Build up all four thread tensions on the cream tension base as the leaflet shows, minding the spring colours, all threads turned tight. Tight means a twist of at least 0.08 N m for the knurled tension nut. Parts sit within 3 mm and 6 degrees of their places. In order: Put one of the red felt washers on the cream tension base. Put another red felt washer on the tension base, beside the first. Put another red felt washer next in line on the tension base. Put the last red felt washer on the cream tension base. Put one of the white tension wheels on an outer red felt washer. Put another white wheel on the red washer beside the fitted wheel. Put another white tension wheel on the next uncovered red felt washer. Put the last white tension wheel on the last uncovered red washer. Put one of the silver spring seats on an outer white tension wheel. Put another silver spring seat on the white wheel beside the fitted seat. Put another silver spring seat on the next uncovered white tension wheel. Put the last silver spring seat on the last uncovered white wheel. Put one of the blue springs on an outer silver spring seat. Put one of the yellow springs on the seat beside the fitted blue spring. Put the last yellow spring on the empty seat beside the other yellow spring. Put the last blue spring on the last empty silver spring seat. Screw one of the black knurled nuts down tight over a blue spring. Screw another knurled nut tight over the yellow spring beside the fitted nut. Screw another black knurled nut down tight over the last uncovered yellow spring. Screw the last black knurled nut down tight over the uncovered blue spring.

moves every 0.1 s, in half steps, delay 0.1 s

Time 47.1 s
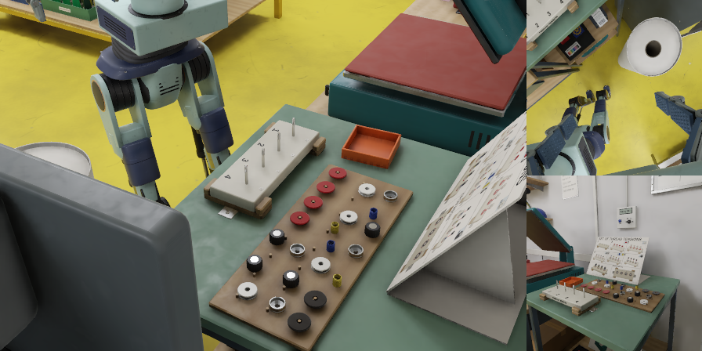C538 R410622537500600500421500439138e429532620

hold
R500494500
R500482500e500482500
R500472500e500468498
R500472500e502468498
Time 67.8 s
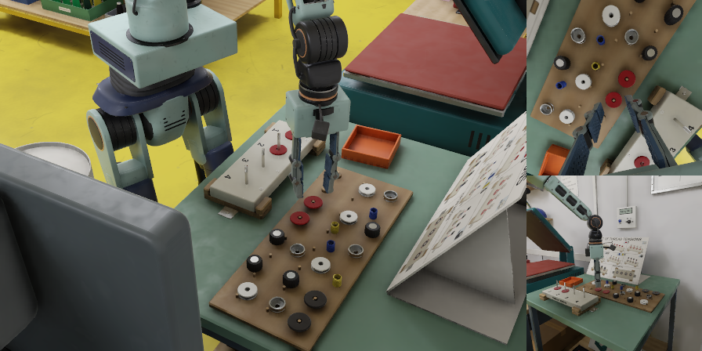C538 R520679474500600500403500475044e493556538

R500502500
R502514500
R502526500e516516495
R502530498500498502500e516518495
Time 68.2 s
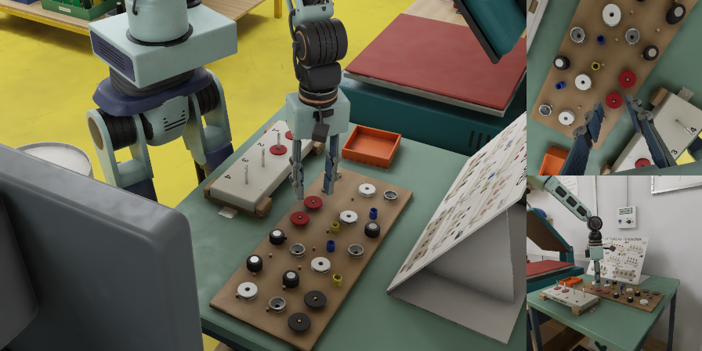C538 R520682474500600500403500475044e495557537

R502528500
R500516500
hold
hold
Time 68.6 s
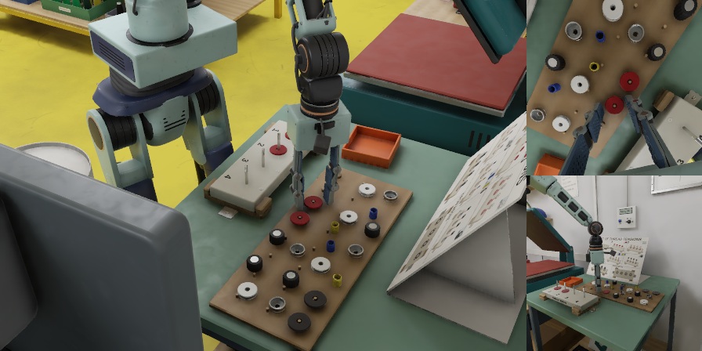C538 R521685474499600500403499474044e496559536

R500500500500500500485
hold
hold
hold
hold
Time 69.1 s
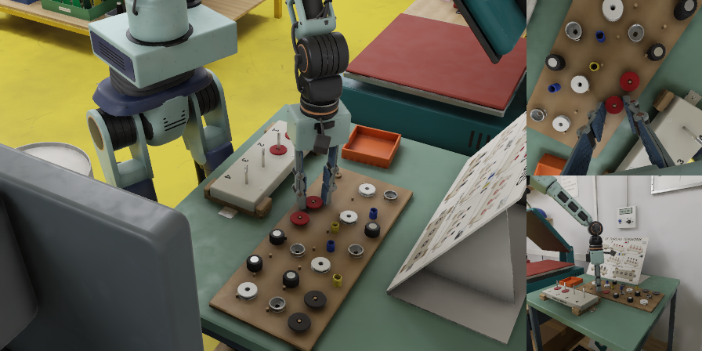C538 R521685474499600500403499474035e496559536

R500500500500500500493
R500500500500500500504
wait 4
R500484500
R500464500
R498438502
R496424504
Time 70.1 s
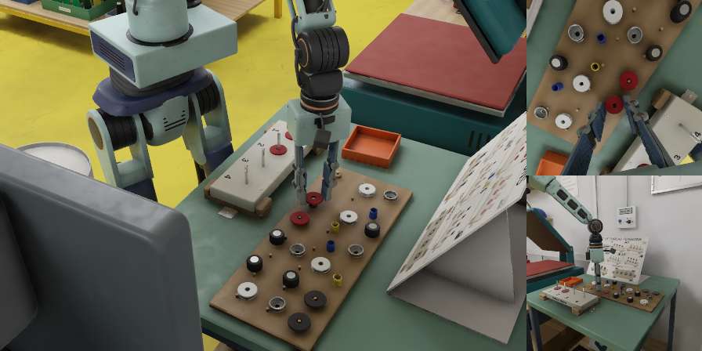C538 R521682474499600500403499474035e495557537

R481426515
R463442532
R446468549
R437488557
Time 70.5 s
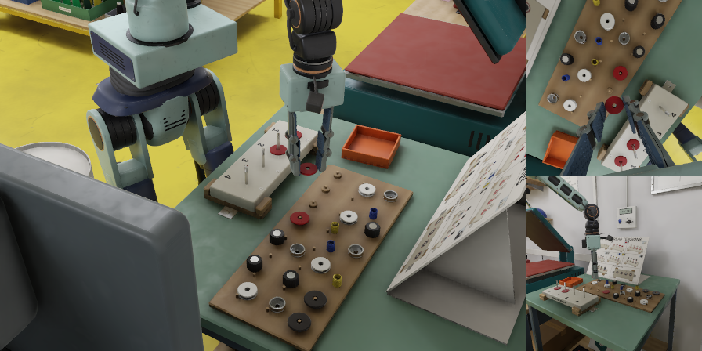C538 R516667477500600500403500474035e488548544

R435498557
R438500555
R456500540
R473500523
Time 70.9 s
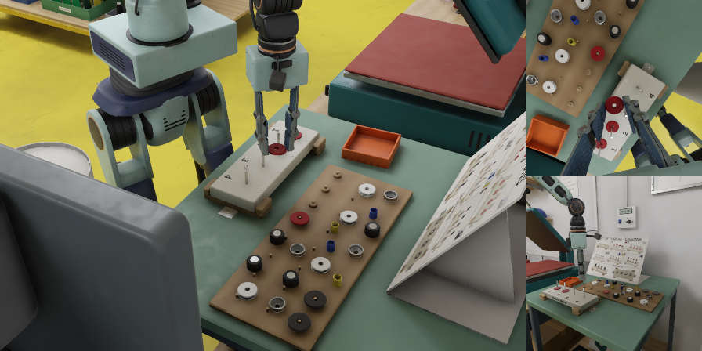C538 R502665489500600499403500474035e478539552

R488502509
hold
R500500500
hold
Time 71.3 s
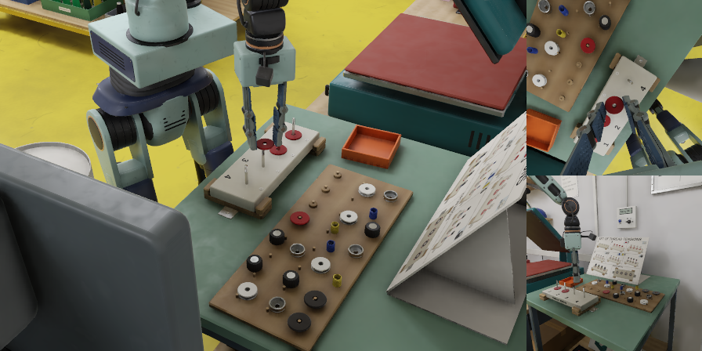C538 R498665492499600500403499474035e475537553

R500500502
R497508514
R495514524
R497518520
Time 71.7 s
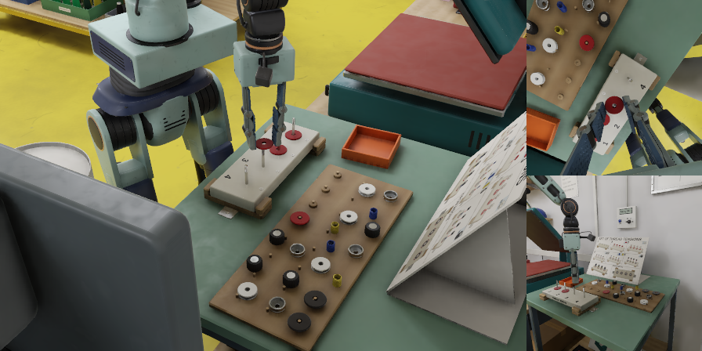C538 R498666494499600500403499474035e475537554

R498520508
R500526502
R500528500e518512489
R500532500e519514487
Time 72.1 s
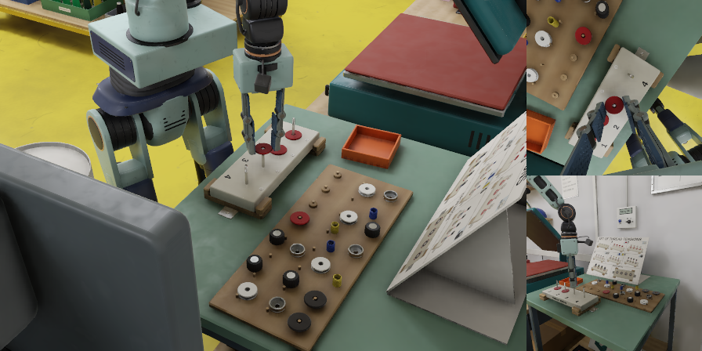C538 R497672496499600500403499474035e478538553

R500538500e519516483
R500538500
R500532500
R500518500
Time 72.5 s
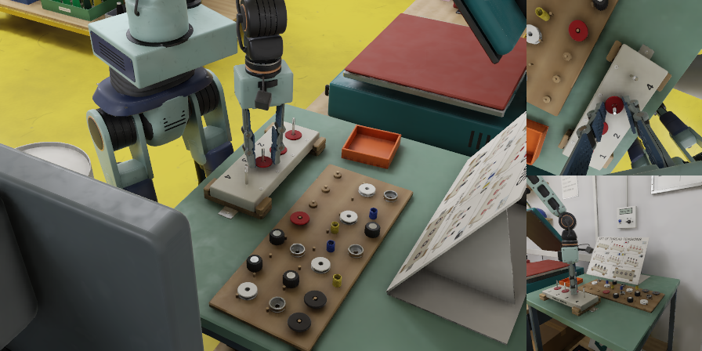C538 R498679496499600500403499474035e481541550

R500506500
hold
hold
R500500500500500500510
R500500500500500500509
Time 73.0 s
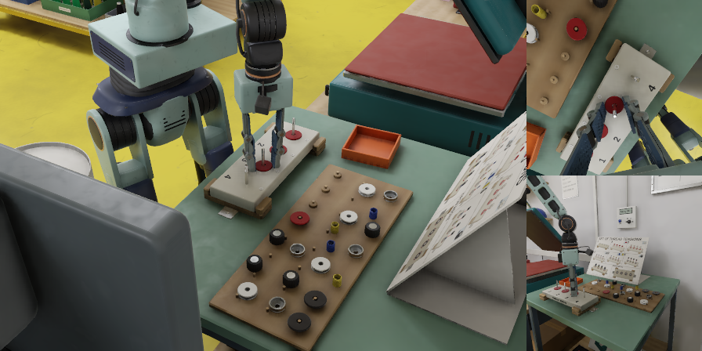C538 R498681496499600500403499474035e482542548

hold
hold
hold
hold
R500482500
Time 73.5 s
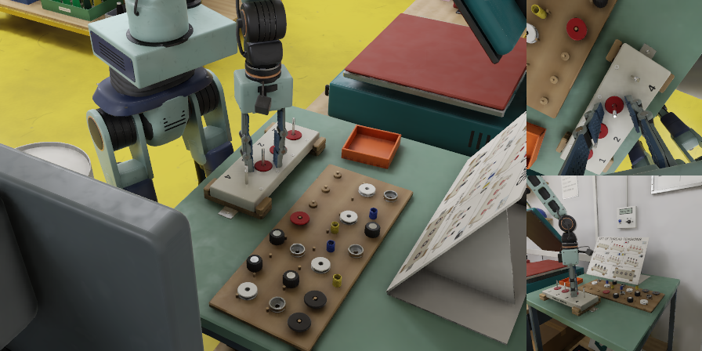C538 R498681496499600500403499474044e482542548

R500462498
R502444496
R505438488
R516458465
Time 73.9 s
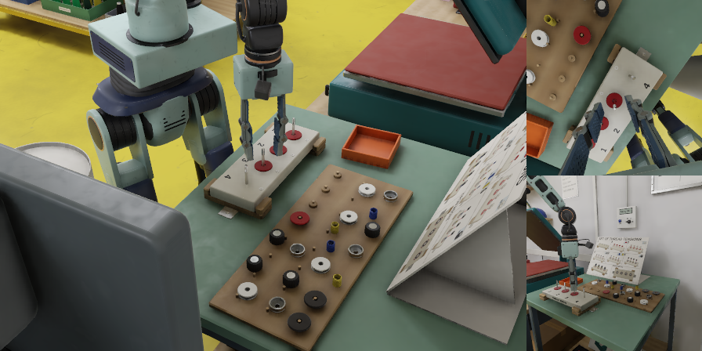C538 R498670495500600500403500474044e477538553

R527484441
R534498420
R538502412
R540506410
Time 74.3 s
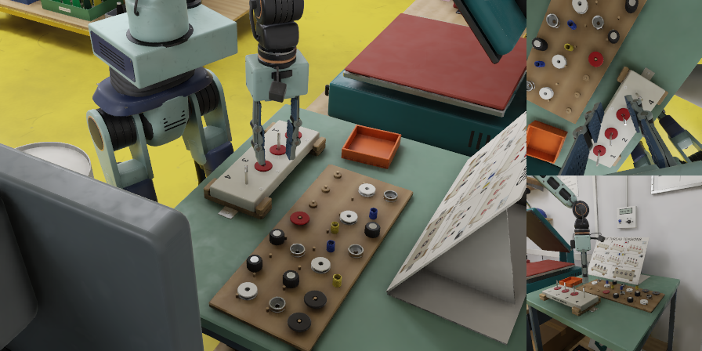C538 R504667482499600500403499474044e481542548

R538514414498500498500
R531530429
R522544451e526546461
R513546473e521536473
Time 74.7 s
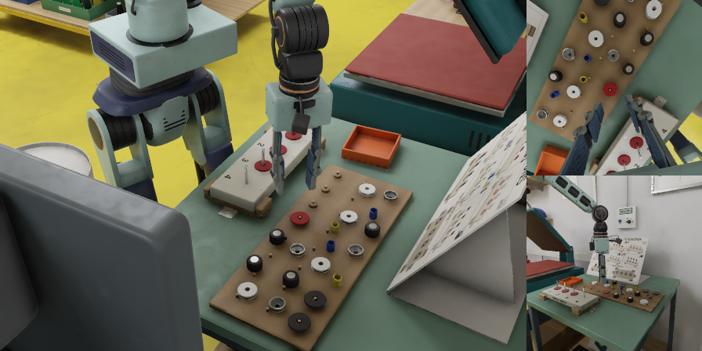C538 R512672465499600500403499474044e488553536

R506538492e511520485
R500522500
hold
hold
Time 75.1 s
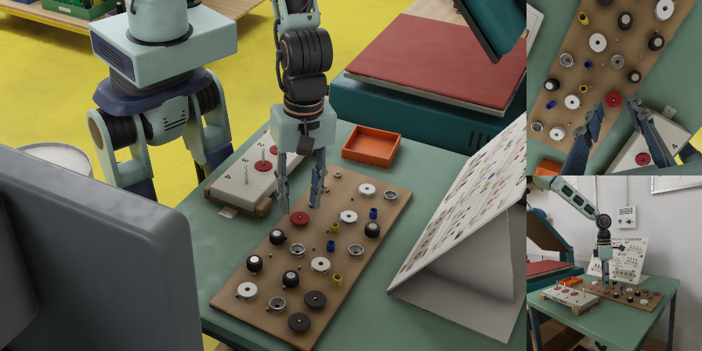C538 R514679463500600500403500474044e492559532

hold
R502514500
R504528498
R502532498
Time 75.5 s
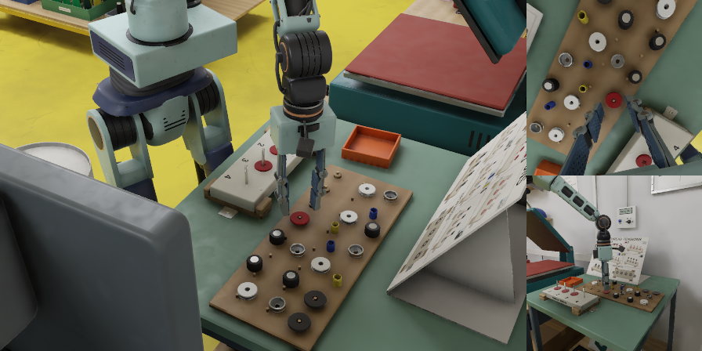C538 R514682463500600500403500474044e493561531

R500526500
R500516502
hold
hold
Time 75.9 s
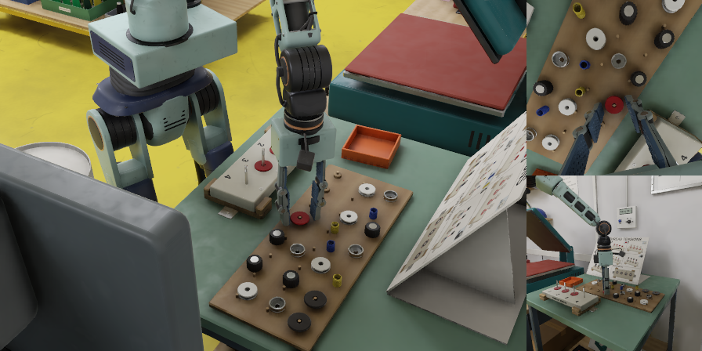C538 R514686463500600500403500474044e493562529

R500500500500500500485
hold
hold
hold
hold
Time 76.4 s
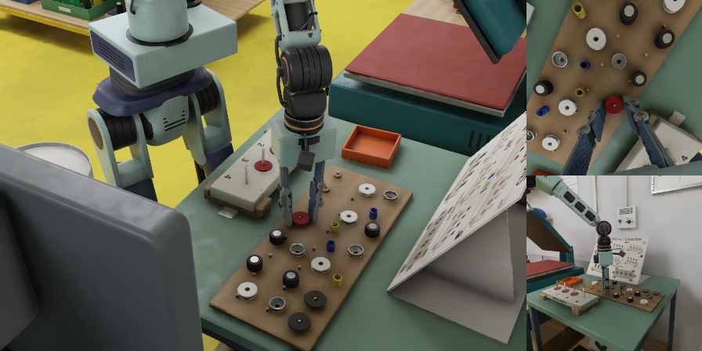C538 R514686463500600500403500474035e493562529

hold
R500482500500500500493
R500464500500500500504
R498438500
R496424504
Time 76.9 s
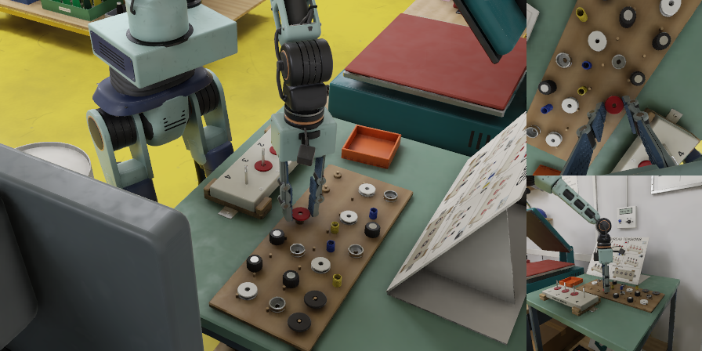C538 R514680463500600500403500474035e491558532

R481426515
R463442526
R444466541
R430488549
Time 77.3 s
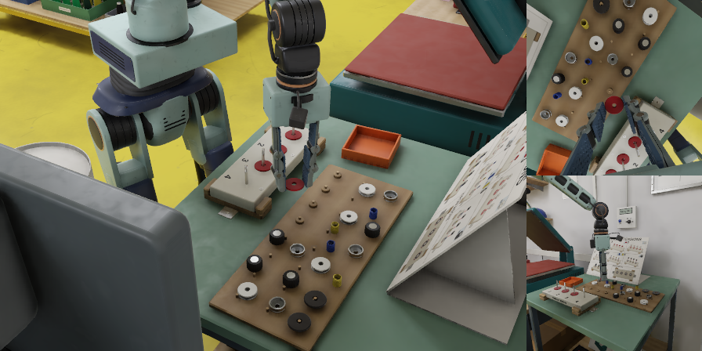C538 R510667466500600499403500474035e486551537

R428498551
R436500547
R454500536e481480521
R471500523e491490514
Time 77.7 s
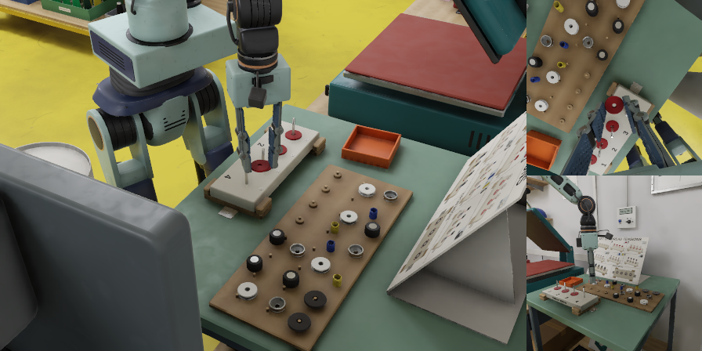C538 R493665477500600499403500474035e476541545

R488500509
hold
hold
hold
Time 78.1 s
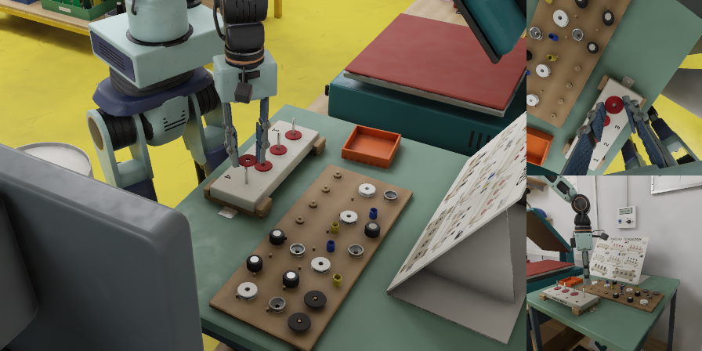C538 R491665479500600500403500474035e476540546

R497508514
R493516526
R497520520
R498522510
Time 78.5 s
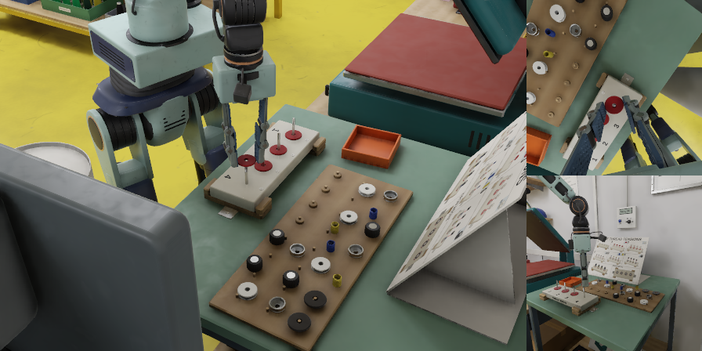C538 R490667482500600500403500474035e475540547

R500526504
R500528500
R500532500
R500536500
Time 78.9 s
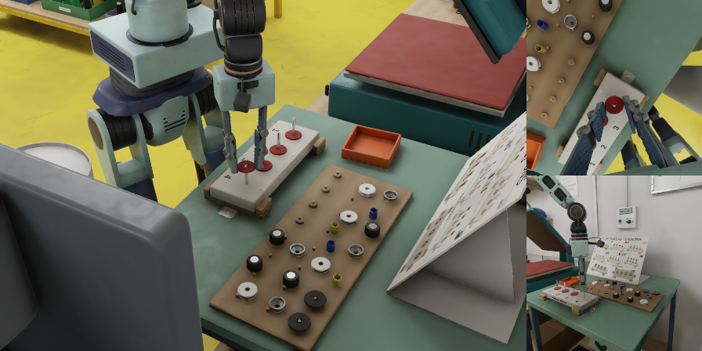C538 R490672483500600500403500474035e477541545

R500538500
R500532498
R500520500
hold
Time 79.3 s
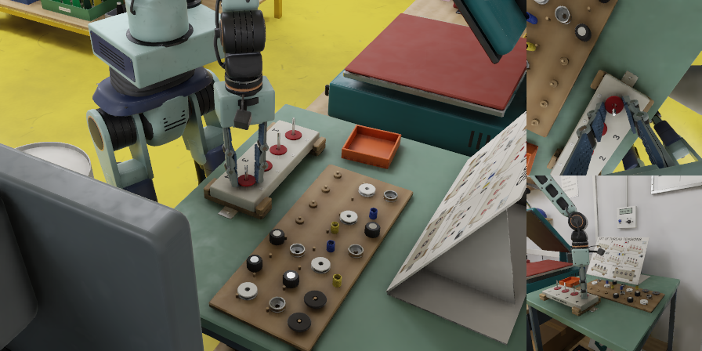C538 R490680483500600500403500474035e480545540

hold
R500502500500500500510
R500502500500500500509
hold
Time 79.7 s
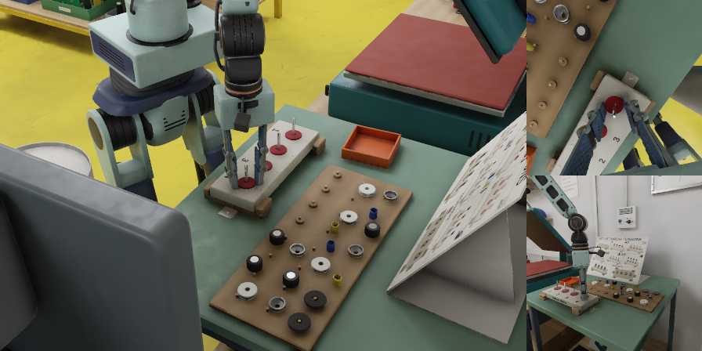C538 R490681483500600500403500474036e480545540

hold
hold
hold
R500478500
R502454500
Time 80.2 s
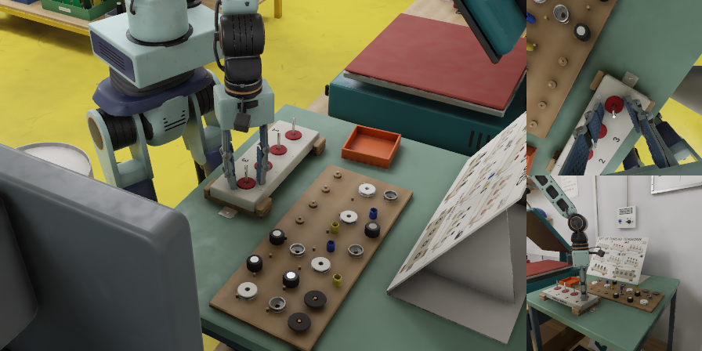C538 R490681483500600500403500474044e480545540

R510438500
R524440501502498500496
R558462499502492500500
R586488498500486500500
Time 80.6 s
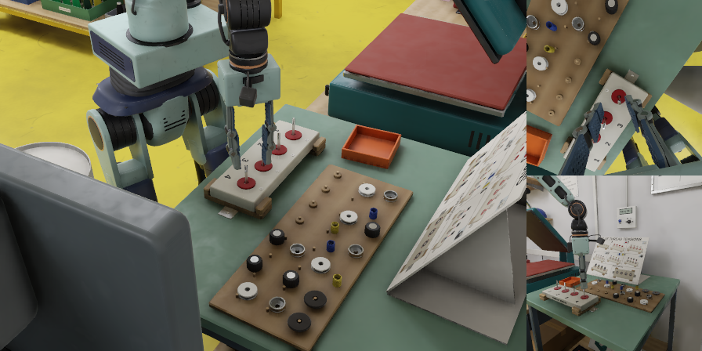C538 R493668483500600500404500473041e476540546

R606500497500484500500
R612500499500484500500e554530502
R610502499500484500500
R614502499500484500500
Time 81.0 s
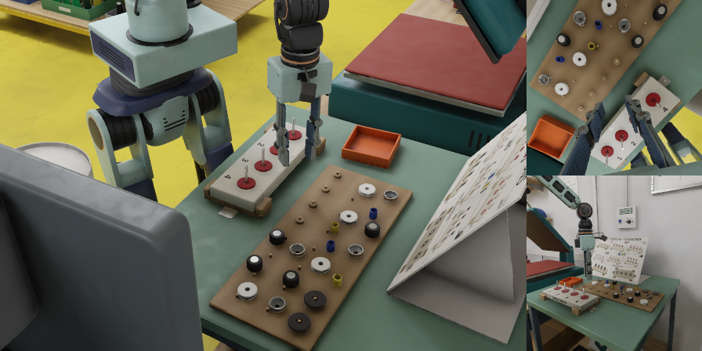C538 R516667483500600500408500462040e485545547

R610504497500484498500
R606510497500484498500
R588526498500484498500
R566542499500486498500
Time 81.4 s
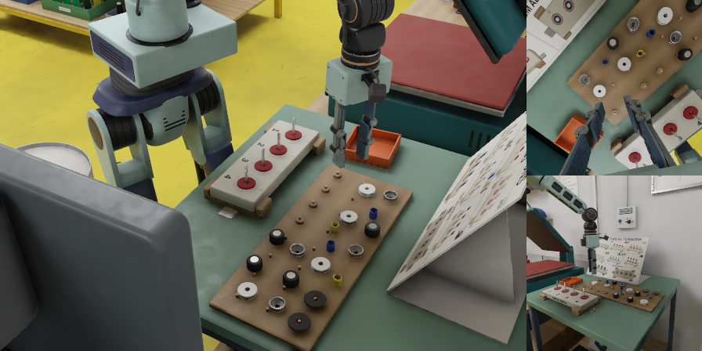C538 R540669484499600501413500450040e496554546

R536546498498488498500
R514544499498490498500
R504526500
hold
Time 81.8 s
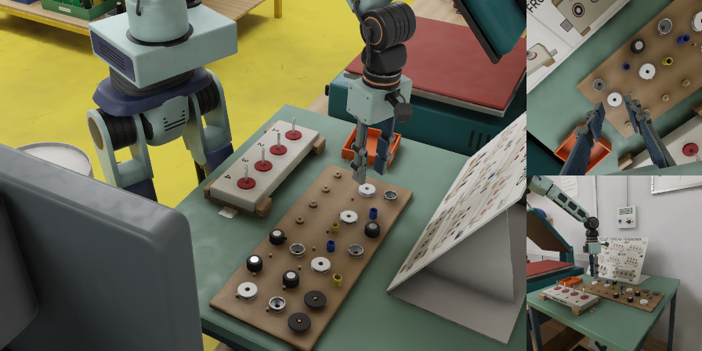C538 R547679484499600500418500443040e502562543

hold
hold
R498510500500496500500
R496522500500492500500
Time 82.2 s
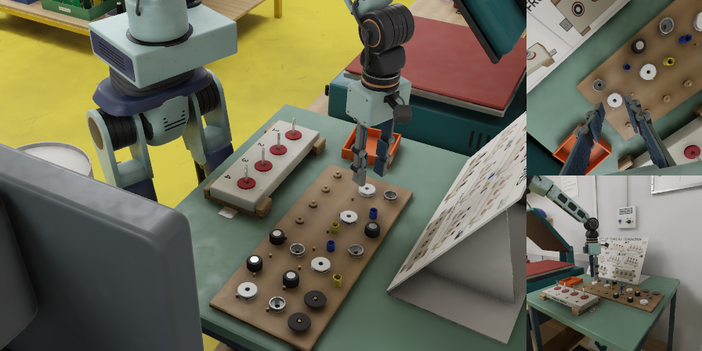C538 R547679484500600500418500443040e502562542

R498528500500494500500
R500526500
R500524502
R500522500
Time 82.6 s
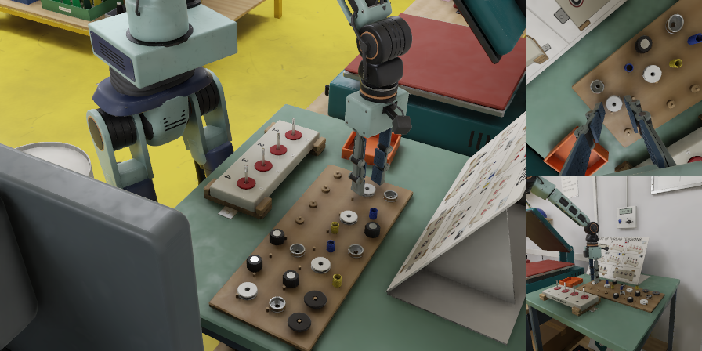C538 R547685484500600500420500440040e503564541

R500512500
hold
hold
R500500500500500500485
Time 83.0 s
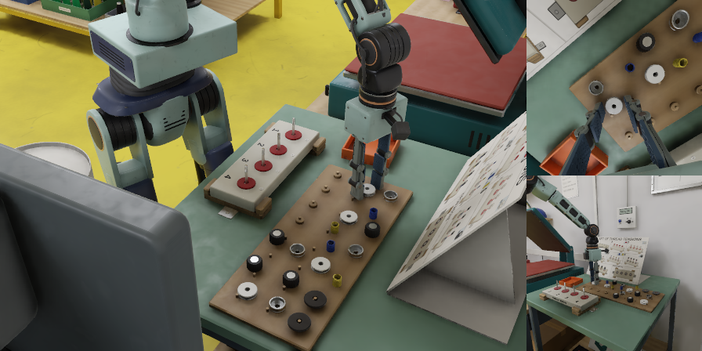C538 R547687484500600500420500440040e504565540

hold
hold
hold
hold
R500500500500500500495
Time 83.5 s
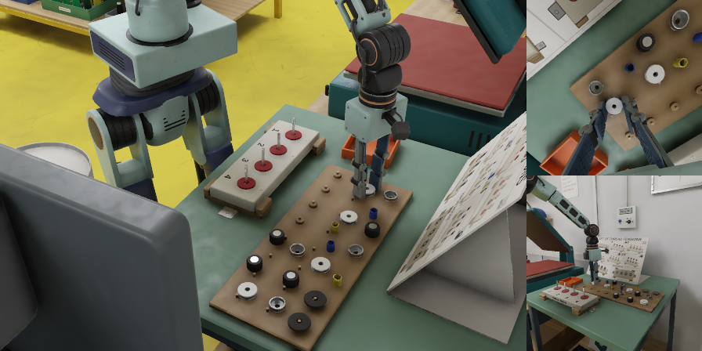C538 R547687484500600500420500440030e504565540

hold
hold
R500478500
R500454500
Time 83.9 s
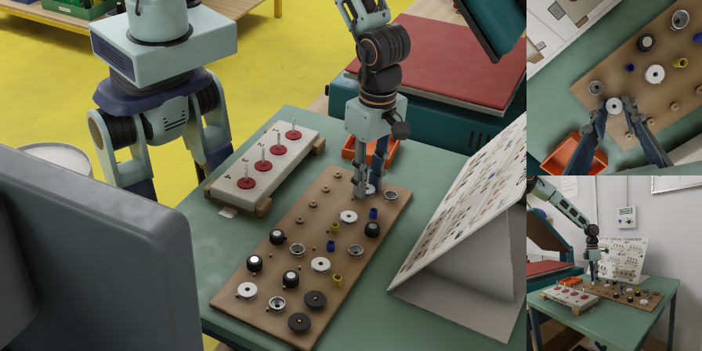C538 R547687484500600500420500440029e504564541

R498424502
R492410510
R475420531
R456446552
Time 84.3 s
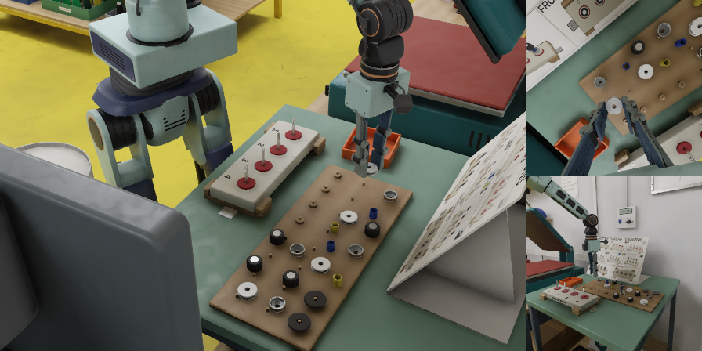C538 R546672485501600500420500440029e499557544

R441474571e458442554
R432492581
R430500585
R430500585
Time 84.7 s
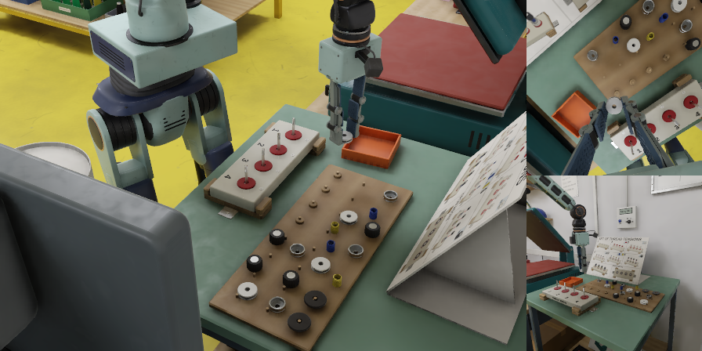C538 R534665499501600499420500440029e489544555

R434502583
R441500573
R458500552
R475500529
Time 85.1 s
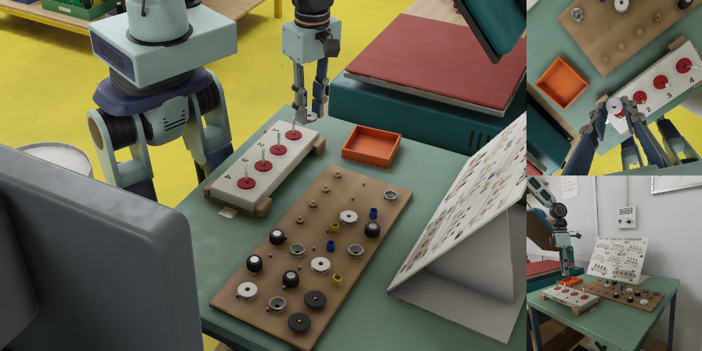C538 R519665516501600499420500440029e476535564

R489500513
hold
hold
hold
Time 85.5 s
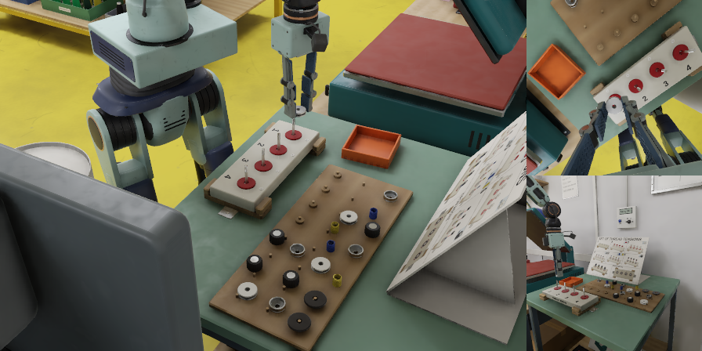C538 R515665520500600500420500440029e473533566

R492508510
R487516521
R489520519
R494520508
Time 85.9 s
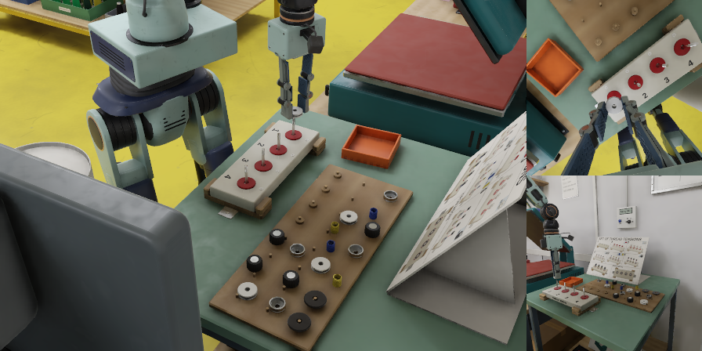C538 R513667523500600500420500440029e472533566

R498522500
R500524500
R500532500
R500536500
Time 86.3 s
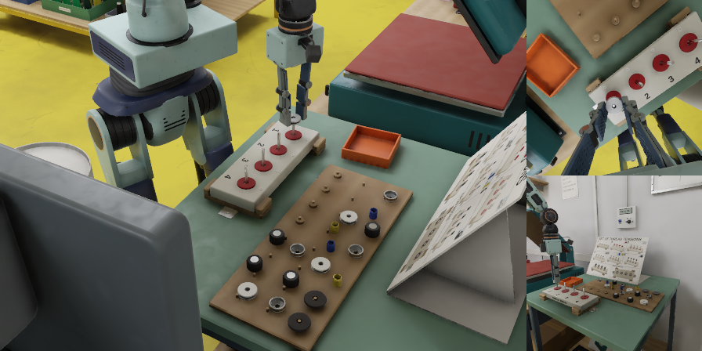C538 R513672523500600500420500440029e475534565

R500536500
R500530500
R500518500
hold
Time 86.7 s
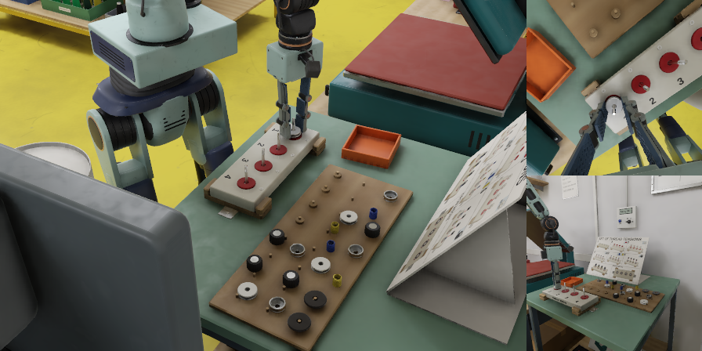C538 R513680523500600500420500440029e481538562

hold
R500502500500500500511
hold
hold
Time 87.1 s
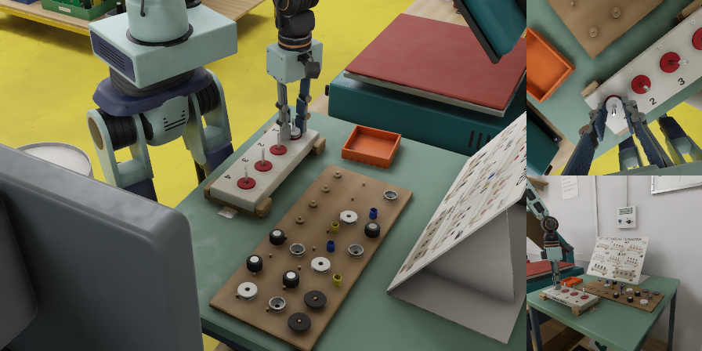C538 R513680523500600500420500440033e481538561

hold
hold
hold
R500478500
R502458498
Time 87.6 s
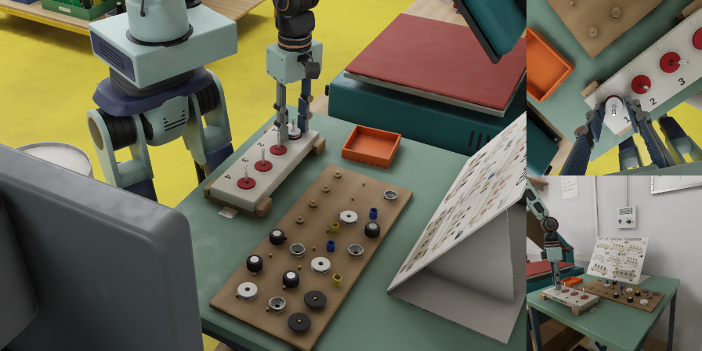C538 R513678523500600500420500440040e480537562

R504446490500498500500
R509446478500494500500
R518466451500484500500
R527488427500476502500e531520469
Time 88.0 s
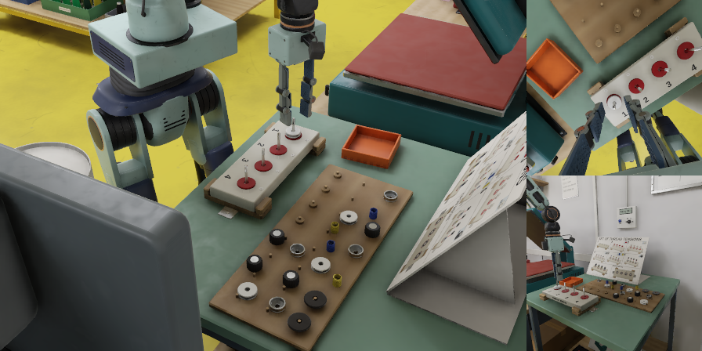C538 R514668520501600500422500437040e474534564

R534500408502472502500e544532454
R536502402500470500500e542536446
R533502400500468498500e535538442
R534500402500468498500
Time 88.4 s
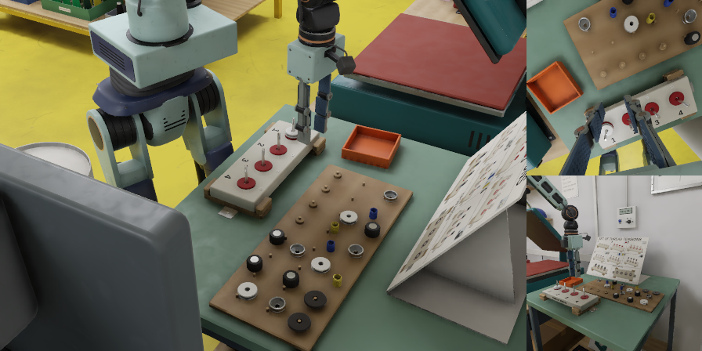C538 R522668500500600501437500422040e482540555

R536500402498470500500
R536502402498470500500
R536508402498470498500
R532516410498470498500
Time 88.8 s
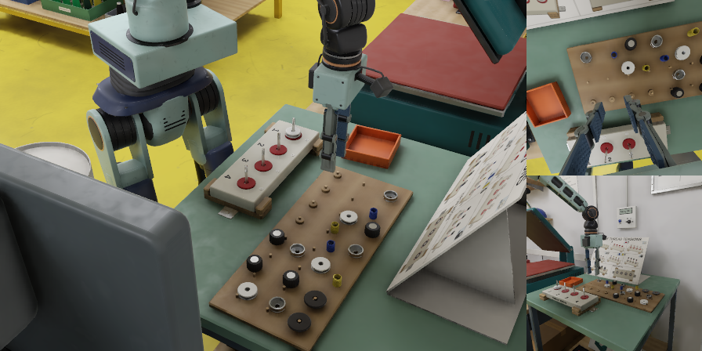C538 R530668479499600501458501409040e489550542

R525528429498470498500
R518540451498472498500
R511544471498478498500
R504540490498484498500
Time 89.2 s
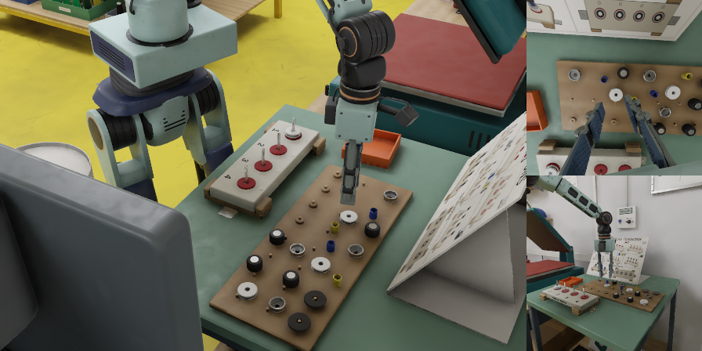C538 R536675465500600501478501402040e493562529

R502524498
R500508500500498500500
R500498500
hold
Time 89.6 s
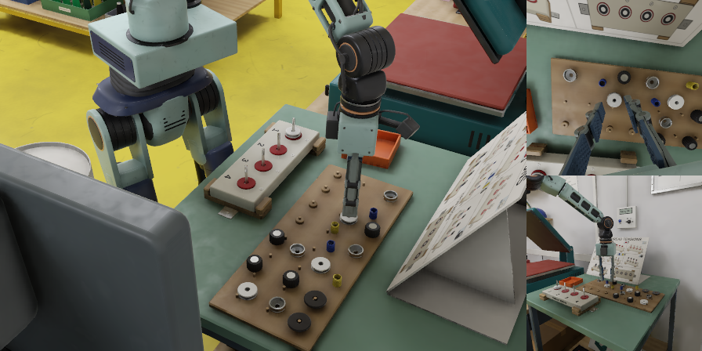C538 R536679464500600501484501401040e494566527

hold
hold
R500510500
R500522500
